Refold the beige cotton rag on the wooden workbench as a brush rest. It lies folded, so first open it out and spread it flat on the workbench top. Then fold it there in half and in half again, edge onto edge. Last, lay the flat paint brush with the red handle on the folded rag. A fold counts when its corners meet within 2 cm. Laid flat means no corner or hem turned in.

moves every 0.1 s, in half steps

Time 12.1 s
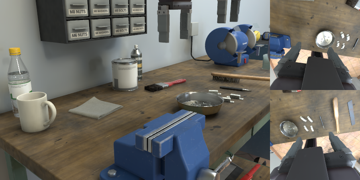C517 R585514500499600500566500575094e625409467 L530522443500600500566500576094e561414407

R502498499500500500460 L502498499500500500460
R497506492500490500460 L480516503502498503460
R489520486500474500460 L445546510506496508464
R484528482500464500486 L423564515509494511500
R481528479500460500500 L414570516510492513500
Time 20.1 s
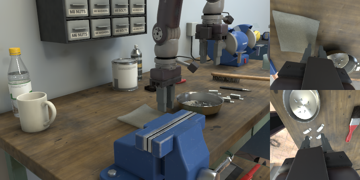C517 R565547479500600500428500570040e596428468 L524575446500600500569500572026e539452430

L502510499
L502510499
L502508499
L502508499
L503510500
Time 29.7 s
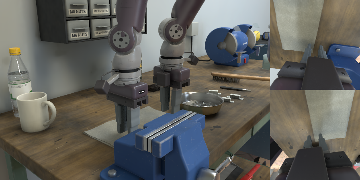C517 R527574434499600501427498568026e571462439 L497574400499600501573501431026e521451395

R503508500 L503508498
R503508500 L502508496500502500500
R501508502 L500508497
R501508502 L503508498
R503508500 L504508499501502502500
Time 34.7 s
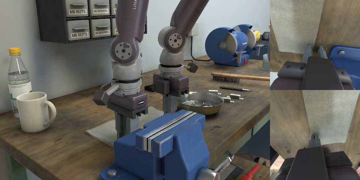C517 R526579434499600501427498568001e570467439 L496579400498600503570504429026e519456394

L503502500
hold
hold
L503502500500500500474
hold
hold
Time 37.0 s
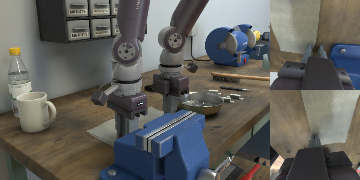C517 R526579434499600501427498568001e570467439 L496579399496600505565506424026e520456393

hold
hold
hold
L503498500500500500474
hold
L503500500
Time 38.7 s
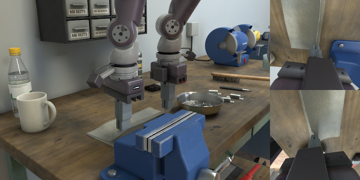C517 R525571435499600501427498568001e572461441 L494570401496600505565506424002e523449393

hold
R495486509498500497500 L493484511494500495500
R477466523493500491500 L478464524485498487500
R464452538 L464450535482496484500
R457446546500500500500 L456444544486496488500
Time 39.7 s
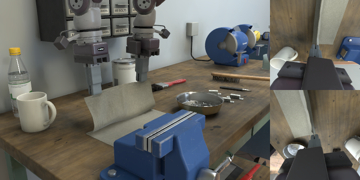C517 R504554455493600500427494568001e569463453 L473553421504600496568494427002e520450405

R435518563504500522500 L436518565509498511500
R441534558504500522500 L441534558506498511500
R449542552506502523500 L448544553506498511500
R459552542506500523500 L459552542507496509500
R471558531504500522500 L472558532507496509500
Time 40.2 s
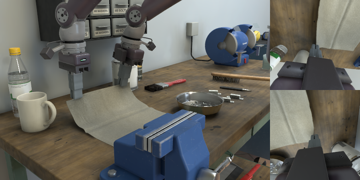C517 R488564471474597504430478568001e567480460 L457562436497600502570504429002e514470411

R477562523503500520500 L478564524506498511500
R481562518505500519500 L483566521505498509500
R489548511504500515500 L488548514503498508500
R496522505 L496522505
R503502500
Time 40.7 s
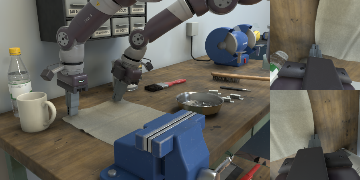C517 R483577475462592507433468567001e568494462 L452576441491599504571510430002e513485413

hold
hold
hold
hold
R504484502500500500524 L501486502500500500524
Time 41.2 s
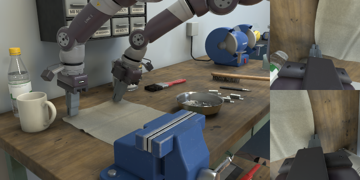C517 R483577475462592507433468567007e568494462 L452576441491599505571510430002e513485413

R504470499 L503470500
R517460486498500491500 L519460485
R538456468496500482500 L540456466499498496500
R557464450496500475500 L561464448498498494500
R571478435497500470500 L576476435497498492500
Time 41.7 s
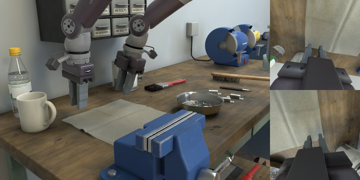C517 R491568467475597504430479568025e567480459 L461567433493600504572508431026e515468410

R577486430495500468500 L583484430497498492500
R577488430497500470500 L580490430497498492500
R577500430497500477500 L581502432497498492500
R580512430498498484500 L580512430
R580520430 L578520431
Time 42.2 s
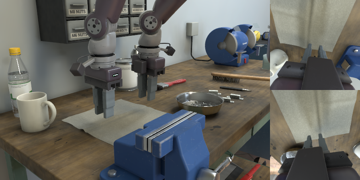C517 R510568450495600502427494568025e569468449 L480567416497600502573504432026e520453402

R577524430498500494500 L577524433
R578526431 L575526434
R572524436499500496500 L570524440
R546514462 L545512463
L516502488
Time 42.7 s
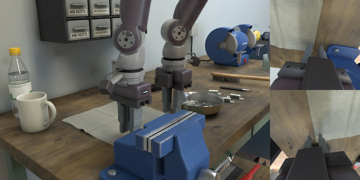C517 R528574433498600502427497568025e572462439 L498573400498600502573503432026e522451394

R503500500
hold
hold
hold
R503496498
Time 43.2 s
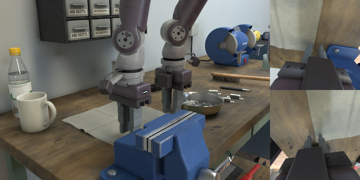C517 R528575433499600502427498568025e572462439 L498573400498600502573503432026e522451394

hold
R502498499
hold
hold
hold
R505514504500502500500 L504514499
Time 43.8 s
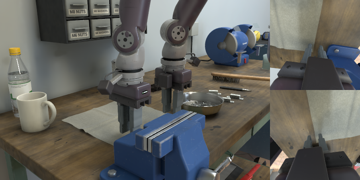C517 R528574433499600502427498568025e572462439 L498573400498600502573503432026e522451394

R505530506500506500500 L504528499501498502500
R504528505 L503526500
R502516503 L501518502
R503506500
hold
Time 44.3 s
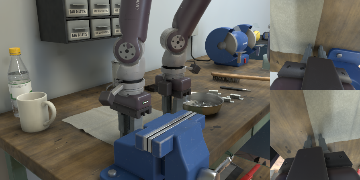C517 R528580434499600502428498570025e571467439 L498579400497600502574504433026e521456395

hold
R503500500
hold
hold
L503500500
hold
hold
R503500500500500500474 L503500500500500500474
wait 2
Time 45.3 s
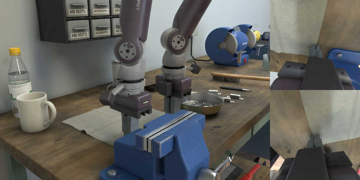C517 R528580434498600502428498570009e571467439 L498579400497600503574504432002e521456395

R503502500
hold
hold
R503500500500500500530 L502500499500500500530
R503496500 L502496499
R503484500 L503484500
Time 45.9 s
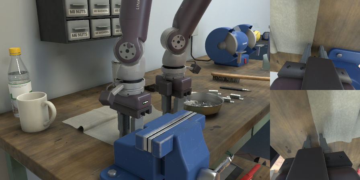C517 R528580434499600502428498570030e571467439 L498579400497600503574504432030e521456394

R503474500 L503474500
R503478500 L503478500
hold
hold
hold
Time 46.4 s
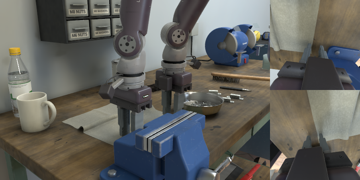C517 R528577434499600502428498570030e572464439 L498576400497600503574504433030e522453394

hold
hold
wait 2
R492508509500498500500 L498506507
R484516515500496500500 L494514512
R489518511 L495516509499500498500
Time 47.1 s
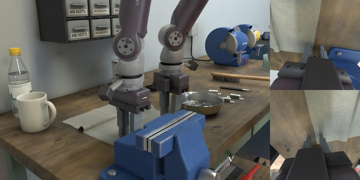C517 R526579435499600502427498569030e571467440 L497577402498600503574504432030e521454395

R498514504 L498514504
R504508499 L504508499
hold
hold
R503502500499500498500
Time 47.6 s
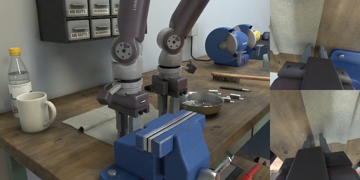C517 R525580436498600502427497569030e570469440 L497579402498600502574503432030e520456396

hold
hold
hold
L503502500
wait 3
R504504499
hold
hold
R503504500500500500497 L502502499500500500497
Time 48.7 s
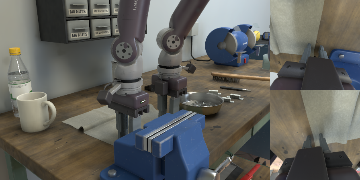C517 R525580436498600502427498569028e570469441 L497579402498600502574503432030e520456396

hold
R506504501499500498497 L503504500500500500497
hold
R507504499499500498497 L504504499499500498497
hold
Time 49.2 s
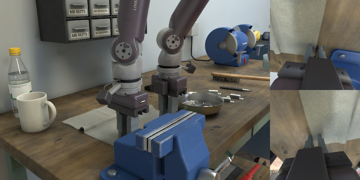C517 R525580436498600501427498568021e570469441 L496579402497600502574503432021e520456396

R506504501502500499497 L504504499500500500497
hold
R506504498499500498497 L506504498499500498497
R506504498499500498500
R506504501499500498497 L506504498499500498497
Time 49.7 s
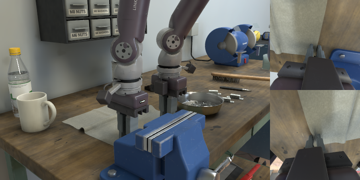C517 R525580436498600501427498568013e570469441 L496579402497600502574504432013e520456396

hold
R507504499502500499497 L506504498500500500497
hold
R507504499499500498497
R507504499499500498500
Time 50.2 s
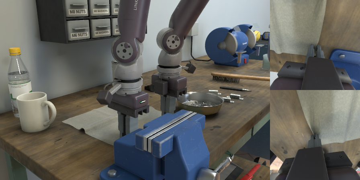C517 R525580436498600501427498568005e570469441 L496579402497600503574504432012e520456396

R506504501500500500497
hold
hold
R504504499500502497500 L504504499
hold
R506504501500500500508
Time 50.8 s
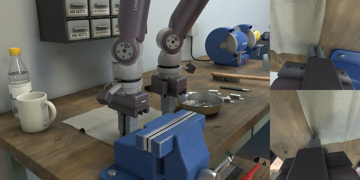C517 R525580436499600502427498569002e570469441 L496579402497600502574504432012e520456396

hold
hold
hold
hold
L506504501494500492500
L506502501490500487500
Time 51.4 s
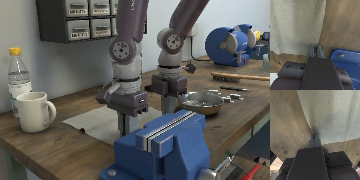C517 R525580436498600502427497569002e570469441 L497579402500600500574500432012e520457396

L504502499487500487500
Re500506500 L504502499487500487497e485512517
L504504499493500491500
R504504499 L504504499496500495500
L503504498499500498497
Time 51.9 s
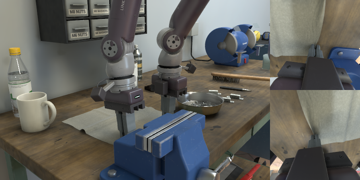C517 R525580436498600502427497569002e570469441 L497579402508599493573490433002e517458399

hold
hold
hold
R502486503499500498490 L500486503502500503500
R498466507 L496466505505500506500
R495454506 L495454506506500508500
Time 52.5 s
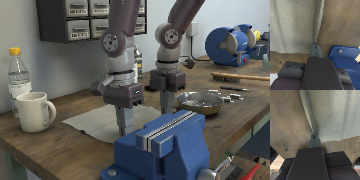C517 R524577437499600501427498569002e571466441 L496576403506600495573493432002e519454398

R498456507 L498456507506498508500
R501472504 L501472504505500506500
hold
L500500500500500500500
L500500500
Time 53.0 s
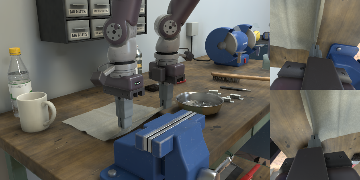C517 R524571437499600501427498569002e572462442 L495570404501600499574498432002e521449397

hold
hold
R482474519496500495500 L483472521496500495500
R461450538494500492500 L460448539493500491500
R451444548496500498500 L450442549493500491500
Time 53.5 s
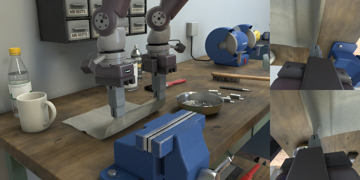C517 R518564443502600498427503569002e571462446 L489563409506600495573492433002e521447400

R447450552502500506500 L445446553494500495500
R441460554504500512500 L440458557500500500500
R439472555505500516500 L437472559505500504500
R436490558505500519500 L434490562506500508500
R434508562504500522500 L432508563507500509500
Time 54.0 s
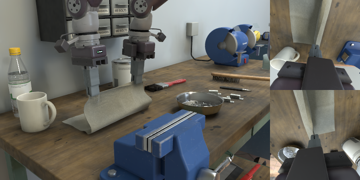C517 R500557458489599501427491568002e569467453 L471555425504600496574495432002e518452407

R437528559503500523500 L438528561507500509500
R442540553503500523500 L443542554506500508500
R454552541504500525500 L455554543507500509500
R467558529506500523500 L467562533507500509500
R477562523504500522500 L477564526506500511500
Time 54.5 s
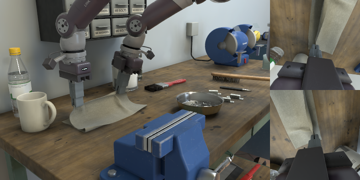C517 R486571470470595504431475568002e567485459 L457569438498600502573503432002e513473412

R482560519503500520500e503560508 L484562518506500511500e498546507
R492538509503500513500 L490538510
Re502514499 L500514503e506532498
R503498498
hold
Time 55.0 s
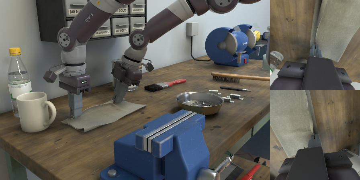C517 R484578472463593505433469567002e568493460 L455576439494600504573507432002e513483413

hold
hold
hold
R501498504500500500522 L498498504498500501522
R496498508 L495496506
